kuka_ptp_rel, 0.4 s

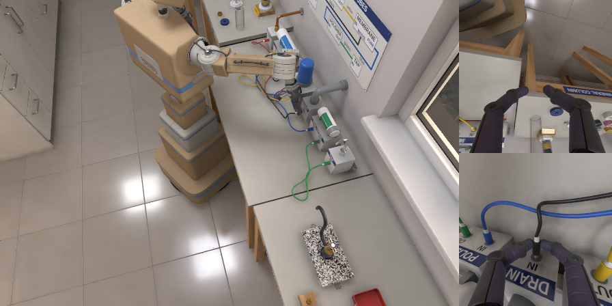R joints 103 61 -130 101 -73 -18 69, 326 -543 50, 0 -38 -92, 47 81 -34, 7, tips 0 -10 144, 0 14 145. L joints 124 28 -138 144 -50 -24 87, 317 243 125, 31 -4 -95, 25 97 4, 24, tips 0 21 146, 0 -19 146. Torso joints 501. Base. Camera -566 -1097 1328, 32 42 -85, 73 -69 -6

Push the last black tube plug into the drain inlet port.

R: PTP_REL {A1 -0.24, A2 -0.56, A3 0.18, A4 -1.61, A5 0.38, A6 0.58, A7 -1.03}
R: GRIP(0.0)
L: PTP_REL {A1 0.02, A2 0.01, A3 0.01, A4 -0.07, A5 0.01, A6 0.09, A7 -0.06}
L: GRIP(24.0)
